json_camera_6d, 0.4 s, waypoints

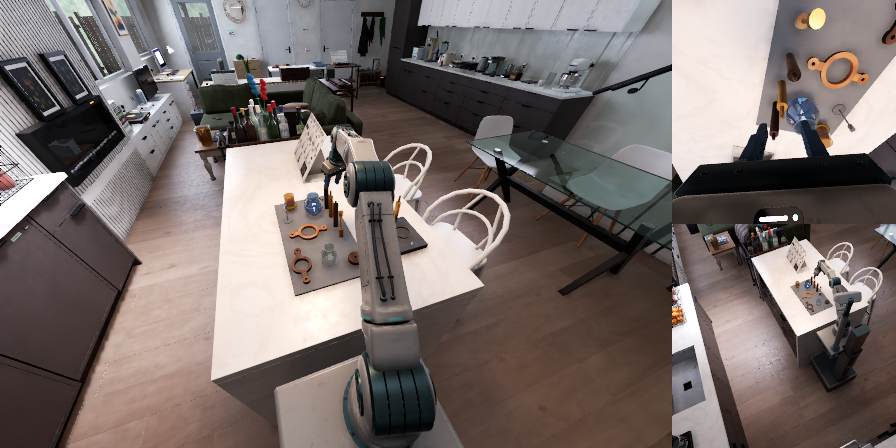R -18 -171 946, -18 55 81, -77 44 -47, 47. Base. Head -19 42. Camera 714, 0 -74 -67
{"arm": {"position": [-0.018, -0.171, 0.946], "rotation": [0.616, 0.709, -0.343, -0.767, 0.440, -0.468], "gripper": 0.047}, "base": [0.000, 0.000, 0.000], "head": [-0.329, 0.740]}

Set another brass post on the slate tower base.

{"arm": {"position": [-0.027, -0.102, 1.029], "rotation": [0.615, 0.710, -0.343, -0.768, 0.439, -0.467], "gripper": 0.047}, "base": [0.000, 0.000, 0.000], "head": [-0.330, 0.740]}
